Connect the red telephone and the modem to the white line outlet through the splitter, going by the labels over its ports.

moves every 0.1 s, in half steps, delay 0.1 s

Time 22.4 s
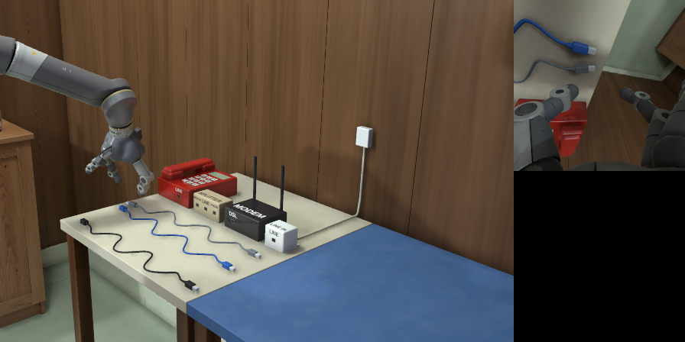C518 R413643647501594535416482551063t500455672i530625656m500541672r470625656e339539570

R501488495500482488500t500511488m500490491
R502488492501478486500m500491497
R503488489500474484500m500494499
R503490486499472482500t500502500m500495500e474508495
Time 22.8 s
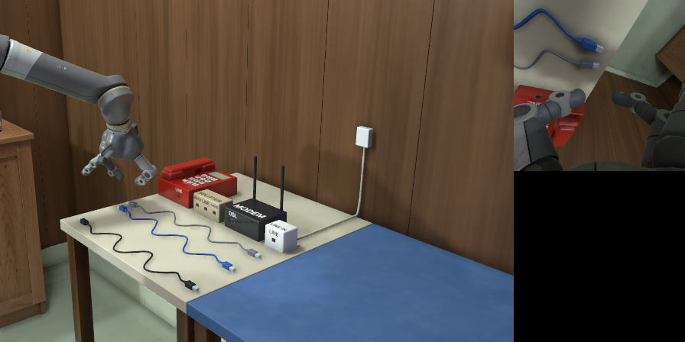C518 R413640645504593535408490538037t500468658i530625656m500528660r470625656e336538569

R504492488498470480500t500503501m500496500
R503494486498470480500t500505502
R503492486499472482500t500504500i500499501m500498499r500499501
R505492485497472483500t500507498i500495505m500492496r500495505
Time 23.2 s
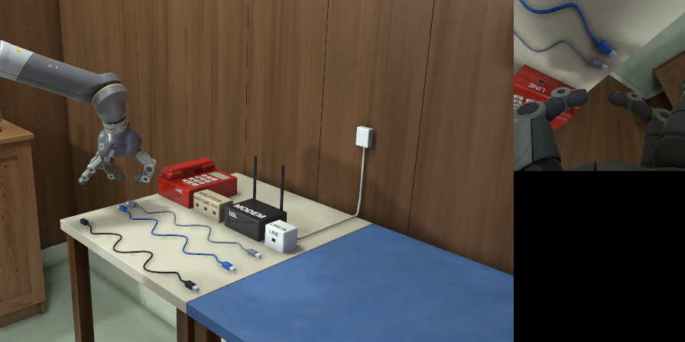C518 R414638642510593536401504515029t500471658i530625656m500523660r470625656e330540568

R505494485497470483500t500500499i500500501m500499500r500500501
R505496485495468484500t500503499i500497503m500493498r500497503
R504496484494468487500t500501501i500502498m500504502r500502498e487510498
R502494485494470487500t500501501
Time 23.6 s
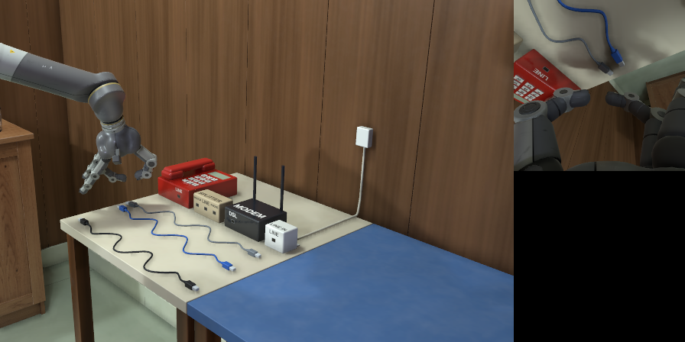C518 R416637639513593536402517491020t500474657i530622659m500518658r470622659e327540567

R505496485494470487500
R505496485495468489500i500503497r500503497
R505498485495468489500
R505498485494468487500
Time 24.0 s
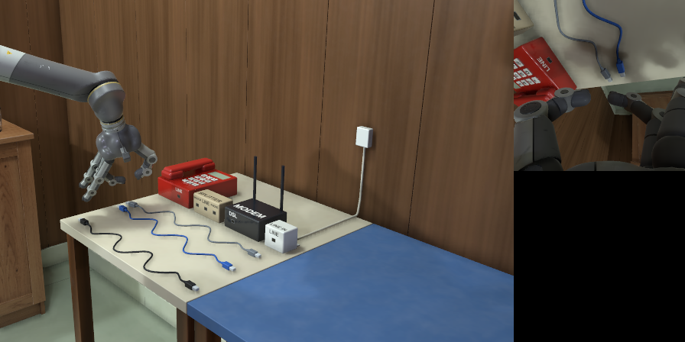C518 R416636636513593535409525467025t500475658i530622659m500523660r470622659e325542567

R503498486494468487500
R503500486497468488500
R504502488497470488500e491518501
R504502488494470487500
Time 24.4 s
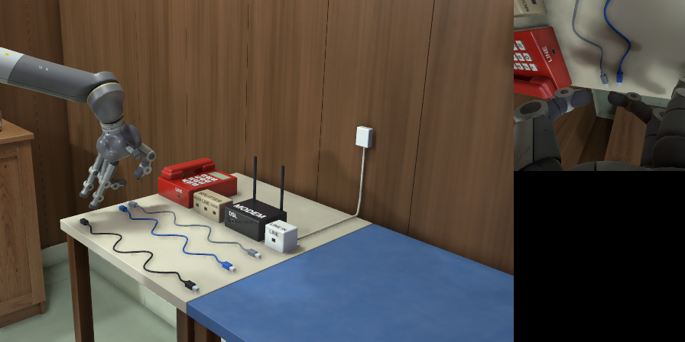C518 R417636632513593535423532445025t500475658i530622659m500523660r470622659e324543566

R502504492495472489500
R503506493497476490500
R502504496498482492500
R502502499500488496500
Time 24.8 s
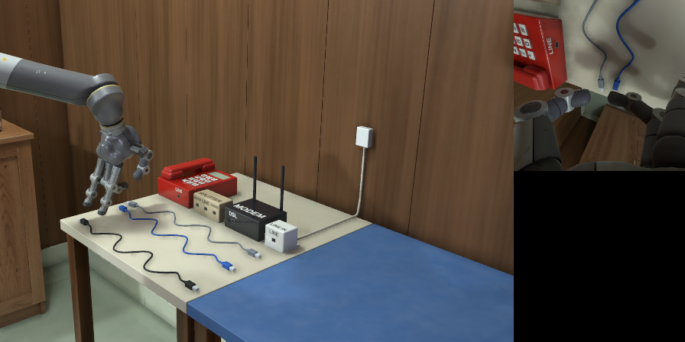C518 R418637631514593535439536429025t500475658i530622659m500523660r470622659e322546566

R500502500499494498500
hold
hold
hold
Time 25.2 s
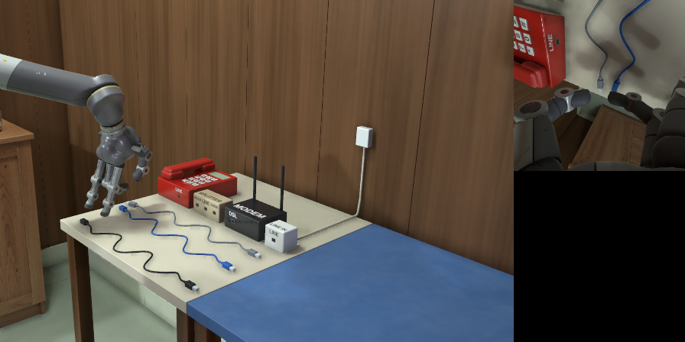C518 R418637631514593535443536426025t500475658i530622659m500523660r470622659e322547567

R500502500494498501500t500502499i500502498m500498499r500502498
R501508502488494503500t500507497i500500499m500490496r500500499
R504514507481492507500t500502499i500503497m500498499r500503497
R506518510475490508500t500506498i500501499m500491496r500501499
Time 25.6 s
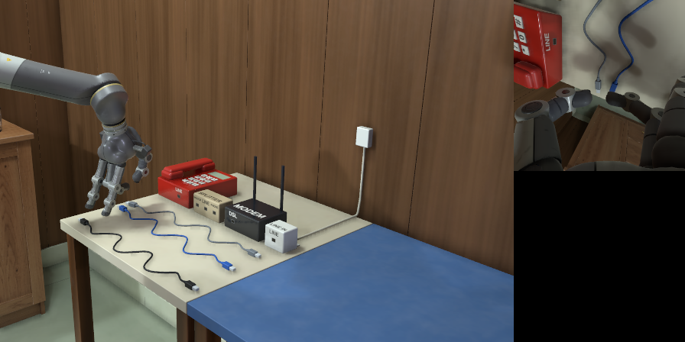C518 R418638631511595529444530423016t500478656i530620661m500518658r470620661e324547567

R510520513471488510500t500500502i500505495m500502503r500505495
R511524514470488511500t500501500i500504497m500496500r500504497
R511526514470486511500t500499502i500503497m500504503r500503497
R508528514471486513500t500499501i500505496r500505496
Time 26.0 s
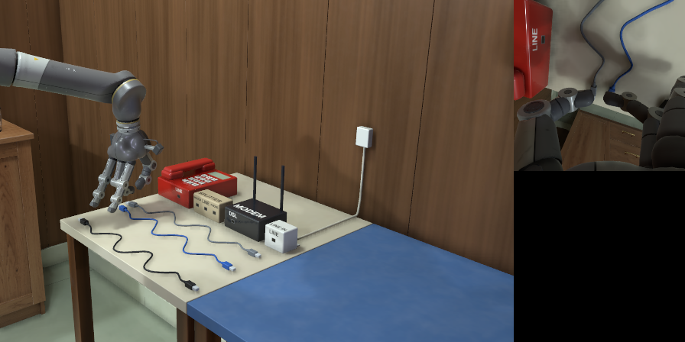C518 R420644634502600507450507414013t500480657i530621660m500516659r470621660e338550572

R509528511476490510500
R508528509482492509500
R503528505490494506500
R501528502
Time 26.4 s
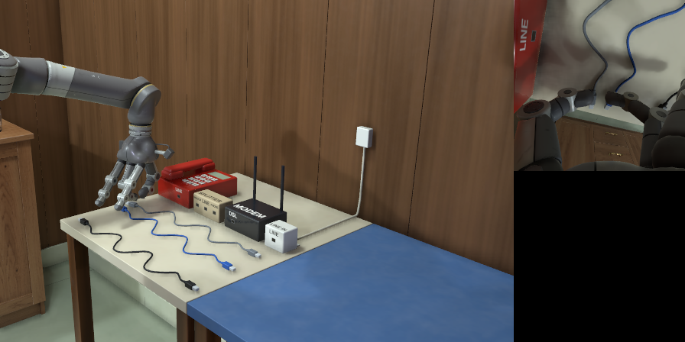C518 R421650635495599490457488410016t500479658i530624657m500519660r470624657e355556575

R499526498
R497522499
R499514498
hold
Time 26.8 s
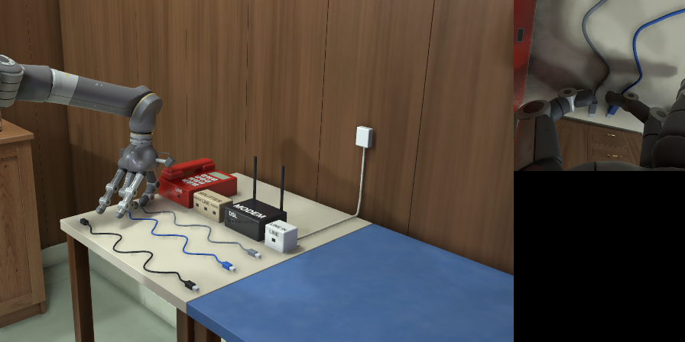C518 R421655635494599489458488410017t500479658i530624657m500519660r470624657e358559576

hold
hold
R500484500t500496500m500504500
R500468500
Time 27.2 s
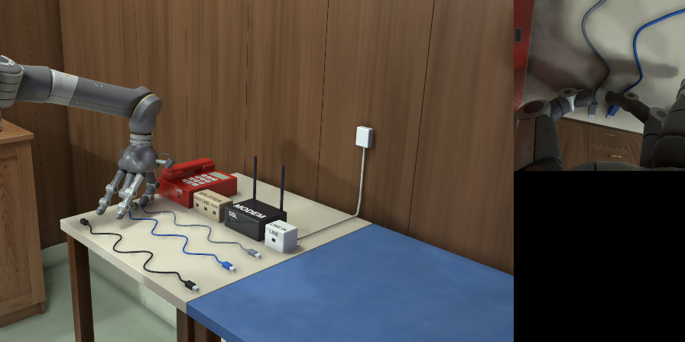C518 R421655635494599489458488410017t500479658i530624657m500519660r470624657e357560576

R498464497507500496500e471480499
R498472492515500493500e446482495
R494474490521500492500
R494474487523500491500
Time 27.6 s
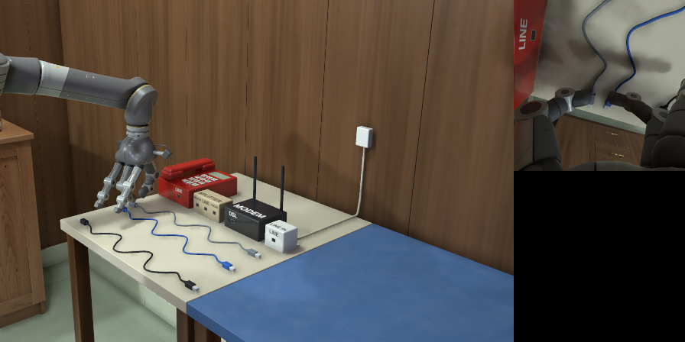C518 R421648634497600497458496410024t500476658i530624657m500523660r470624657e351555575

R496472486524500490500
R496474486524500490500
R495474484523500488500
R493474485522500489500
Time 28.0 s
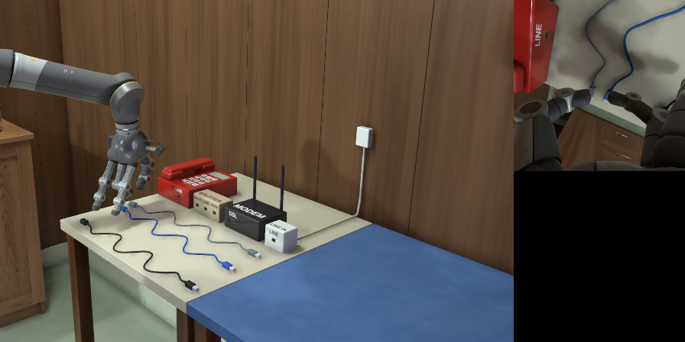C518 R420642632505599516458517411024t500475658i530624657m500523660r470624657e336550572

R494476487522502489500
R497480490521502492500
R498484492516500495500
R499488494510500497500
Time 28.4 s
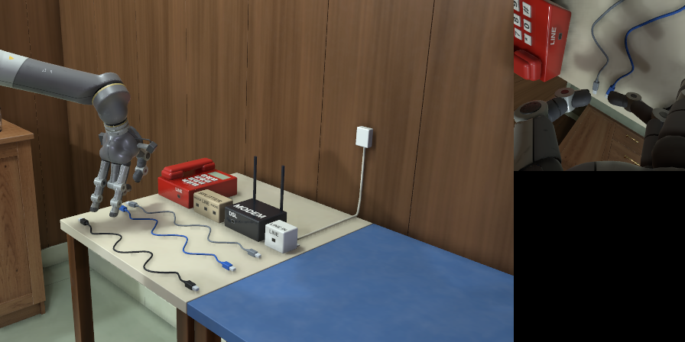C518 R419637630512594532459534415024t500475658i530624657m500523660r470624657e325546568

R500496496505500497500
hold
R500500500
hold
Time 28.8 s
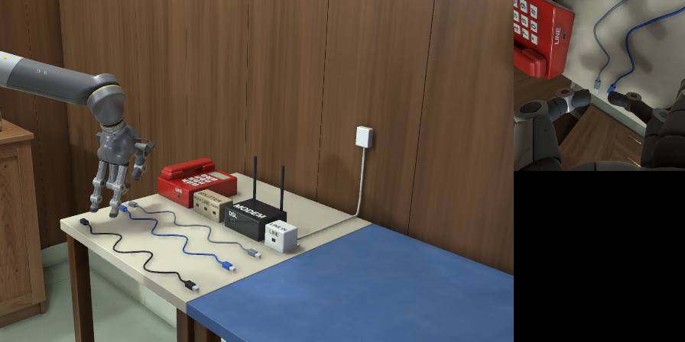C518 R419636629513592536460538417024t500475658i530624657m500523660r470624657e322545566

R500500500498500501500t500503500m500496500
R501504502494500501500t500504499i500499501m500496498r500499501
R500510504489500505500t500503500i500500499m500497500r500500499
R503516510480500510500t500503499i500499501m500496498r500499501e535512516
